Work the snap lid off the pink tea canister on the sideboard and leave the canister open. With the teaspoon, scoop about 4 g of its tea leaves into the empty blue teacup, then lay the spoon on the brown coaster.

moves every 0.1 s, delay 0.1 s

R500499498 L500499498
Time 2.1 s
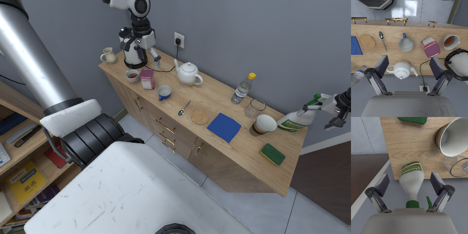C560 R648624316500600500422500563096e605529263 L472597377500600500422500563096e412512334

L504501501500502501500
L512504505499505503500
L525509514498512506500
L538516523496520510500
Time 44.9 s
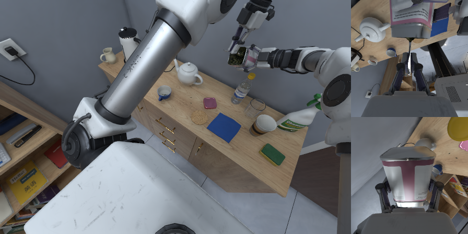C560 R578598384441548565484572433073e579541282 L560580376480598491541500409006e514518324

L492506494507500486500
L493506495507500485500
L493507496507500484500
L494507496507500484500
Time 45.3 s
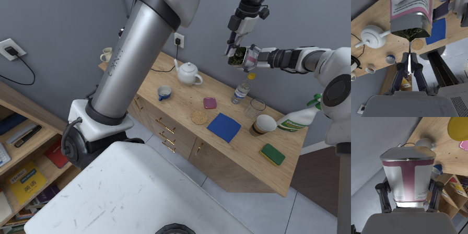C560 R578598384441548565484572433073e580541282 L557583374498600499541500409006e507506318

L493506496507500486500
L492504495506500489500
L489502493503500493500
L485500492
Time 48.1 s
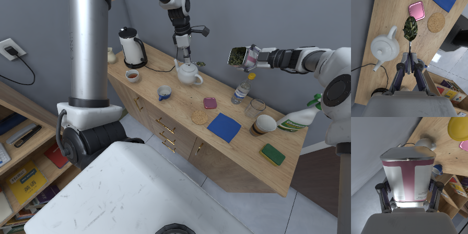C560 R578598384441548565484572433073e580541281 L516607392523597490468498405006e464509344

L464531512500525500500
L463533510500525500500
L463534507501525500500
L463535505501525500500
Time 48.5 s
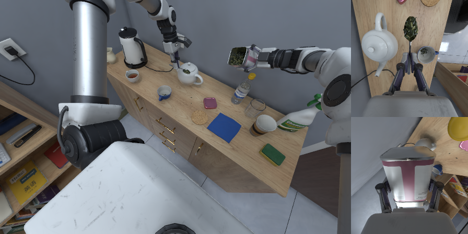C560 R578598384441548565484572433073e580541281 L501620398520596482437499422006e456520353

L464534502501525500500
L466533500500523501500
L470529499500520501500
L476523498500516501500
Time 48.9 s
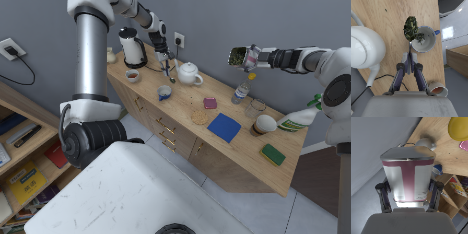C560 R579598384441548565484572433073e580541281 L487635400514596477415500448006e450531359

L483516497501513502500
L490509498502509504500
L497502498504508509500
L503496498505507515500
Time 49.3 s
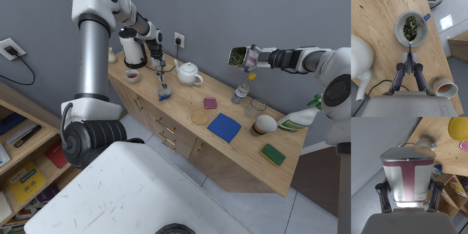C560 R579598384441548565484572433073e580541281 L479642400507597475406498465006e449536361

L507493498507507520500
L509492498509508524500
L509492497510510527500
L510493497510510528500
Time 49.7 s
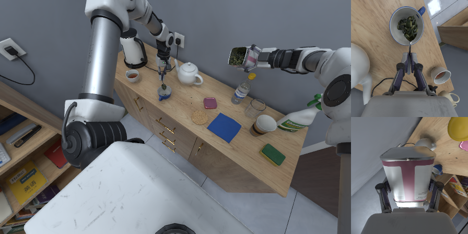C560 R579598384441548565484572433073e580541281 L481641400480597485406477473006e463532359

L511494496510509527500
L511495496510509527500
L511497495510510527500
L512498495510510527500
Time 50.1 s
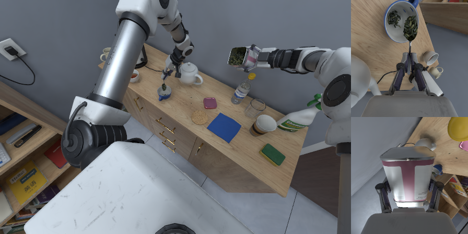C560 R578598384441548565484572433073e580541281 L485639399444583503418446480006e486533355

L512500494510510527500
L512501494510510527500
L511502494510510527500
L511503493510509527500
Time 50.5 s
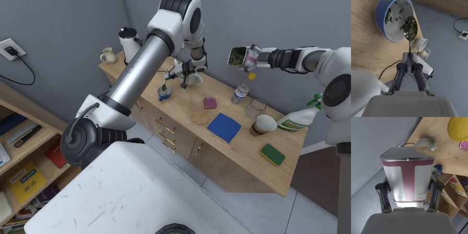C560 R578598384441548565484572433073e580541281 L490639398420555522441422481006e506544349

L509504493509509525500
L508504494508508522500
L505503495506505515500
L503502496504503509500
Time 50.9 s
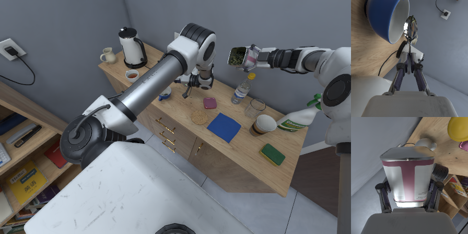C560 R578598384441548565484572433073e579541281 L494641396410522538468408476006e517560345

L501500498502502505500
hold
hold
hold
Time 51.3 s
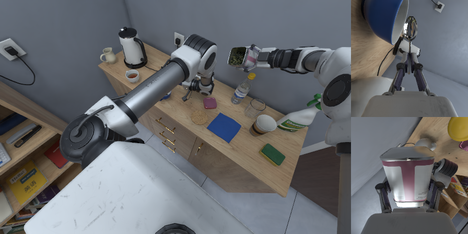C560 R578598384441548565484572433073e580541281 L495642395410512541475407473006e519566344

hold
hold
hold
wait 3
R500498495499501502500 L499491498
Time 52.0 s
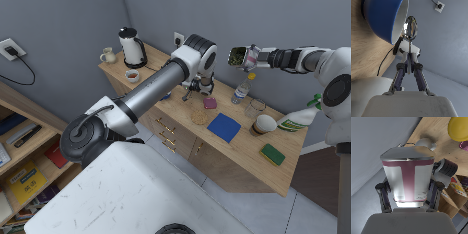C560 R578598384441548565484572433073e580541281 L495642396410512541475407474006e519566344

R500497493498501504500 L498483497
R499496488497501508500 L497477494498499497500
R499495483496501513500 L496477490496498494500
R499495480494501517500 L497483483492497487500
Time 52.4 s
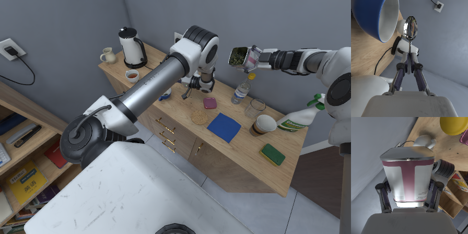C560 R578598381439545565477569431073e580540281 L494636394410515540473407475006e518559343

R499495478493501519500 L499492477489497481500
R499495477493502520500 L505500471485496475500
R499494476493502520500 L511505466482494471500
R499494476492502520500 L519509461481494468500
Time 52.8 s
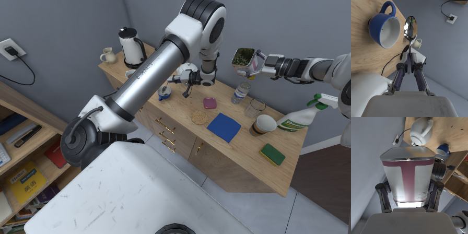C560 R578596373430533563459553426073e583537279 L494634385417545532449415489006e517541339

R499494477492501520500 L526511459481494467500
R499495478493501521500 L534511459480494468500
R499495478493502521500 L540511459480494468500
R499495478492502520500 L545511460480494467500
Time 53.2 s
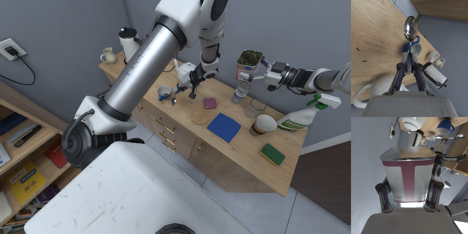C560 R578594365424519562444531423073e586535277 L506638369443581510418442503006e513526333

R499494478492501520500 L549510461481494467500
R499495480494501518500 L549511465482495469500
R500496483495501515500 L547514470484496472500
R500497488497500510500 L539523480487496478500
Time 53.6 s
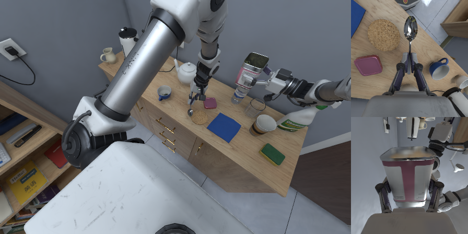C560 R577593357423505563437507423073e588534276 L525643355480597485402481506006e512521331

R499498493498500506500 L529532489491497485500
L518538496495498491500
L509537500
R499498498 L504529501
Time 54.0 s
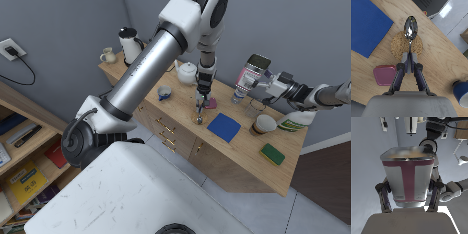C560 R577593355423501564436500423073e588534275 L535656351498597474400499504006e514531336

L502518500
L501508499
L500502499500500500524
hold
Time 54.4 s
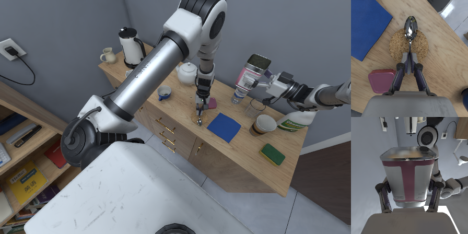C560 R577592355423501564436500423073e588534275 L536663351499597474400500504006e516538339

hold
hold
hold
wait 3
R499498499
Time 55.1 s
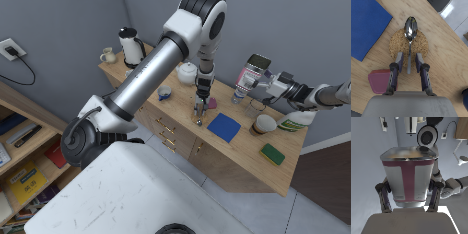C560 R577592355423501564436500423073e589534275 L536663351499596474400500504030e516538339

hold
hold
R499499499
hold
hold
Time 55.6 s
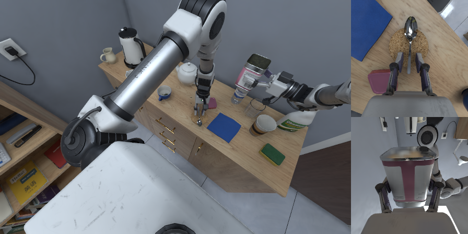C560 R577592355423501564436500423073e588534275 L536663351499596474400500504030e516538339

hold
L499492500
L498483502
L497470505
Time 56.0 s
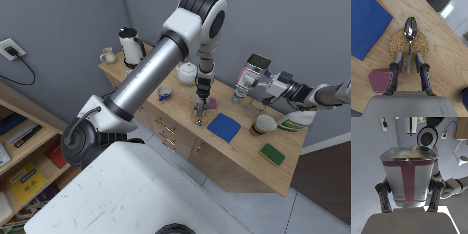C560 R577592355423501564436500423073e588534275 L536661351499596474400500504030e516538339

L496459508500498500500
L498448512500495500500
L501442515499492500540
L506434517498488499540
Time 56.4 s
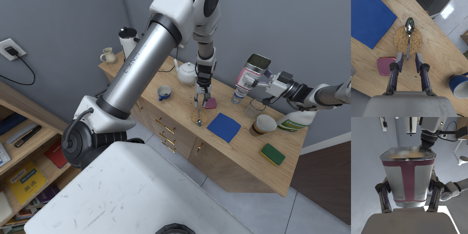C560 R577592355423501564436500423073e588534275 L535644356501597474400500499030e510526337

L511431516498485499540
L516429514497483499540
L520432510497483500521
L523437507497483500500
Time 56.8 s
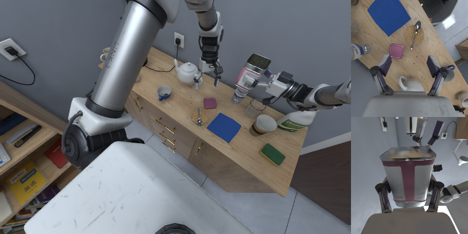C560 R577592355423501564436500423073e589534275 L540616362508596472402502478094e500512332

L525442504497483499500
L527447500497483499500
L529451497498483499500
L532456493498483498500
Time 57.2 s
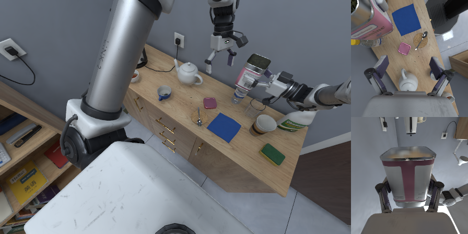C560 R577592355423501564436500423073e589534275 L550594364515595472410501456096e498505326

L535460490497482498500
L536464488497482498500
L536467488497483498500
L532470489498485498500
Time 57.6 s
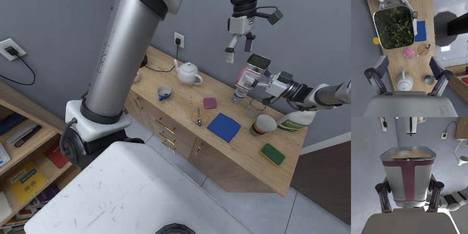C560 R577592355423501564436500423073e588534275 L564578361523594474424501435096e501502318

L527473490498487498500
L519480493498491499500
L512487495499494499500
hold
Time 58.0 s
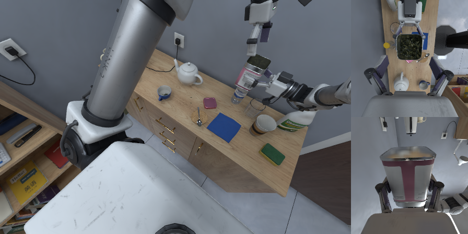C560 R577592355423501564436500423073e588534276 L574569358528593476435500424096e505502314

L502498498
hold
hold
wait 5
L500502498
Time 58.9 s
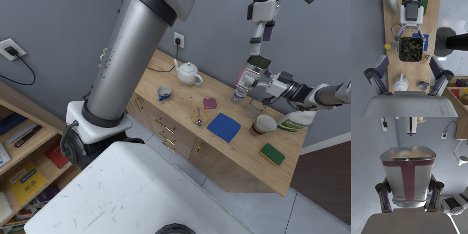C560 R577592355423501564436500423073e588534275 L575568358529593476436500423096e506502313

L501506496
L504514494
L506520492
L506523491
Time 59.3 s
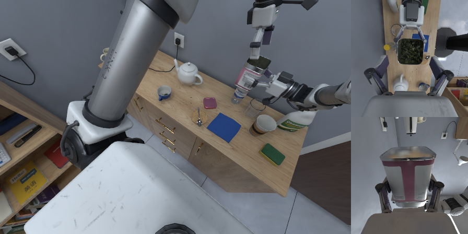C560 R577592355423501564436500423073e588534275 L576572357529593476436500423096e507503313

L506522491
L504517493
L503511495
hold
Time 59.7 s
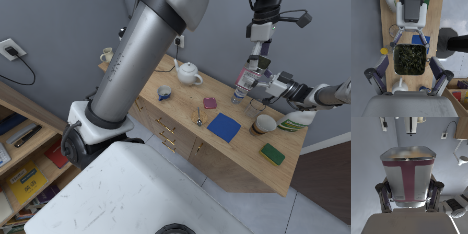C560 R577592355423501564436500423073e588534275 L579580354529593476436500423096e510505312

hold
hold
L499499499500499500464
hold
hold
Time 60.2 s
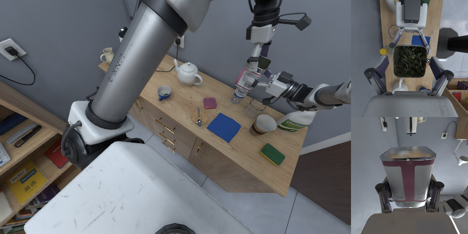C560 R577592355423501564436500423073e588534275 L579581354529593476437500423093e511505311

hold
hold
hold
hold
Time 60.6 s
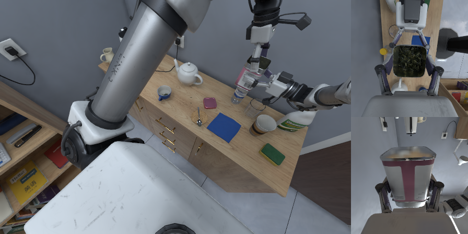C560 R577592355423501564436500423073e588534275 L579581354529593476437500422073e511505311

hold
hold
R499498498500500500523
hold
